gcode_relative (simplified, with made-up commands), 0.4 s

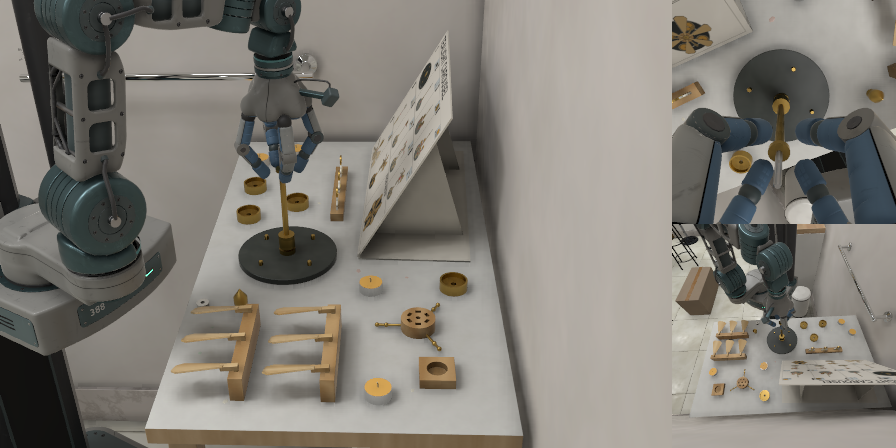R 316 285 181, 0 0 -100, -65 -76 0, 35, tips 0 -27 157, 27 0 157, 0 27 157, -27 0 157. Base. Camera 1058 -693 803, -47 72 -52, 85 53 -3

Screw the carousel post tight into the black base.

G91 G1 X-2.0 Y3.3 Z-0.2 A0.3 B-0.4 C-1.1 S25.1
M100 (thumb) 0.0 5.3 0.0
M100 (index) -5.2 0.0 0.0
M100 (middle) 0.0 -5.5 -0.2
M100 (ring) 5.0 0.0 0.0
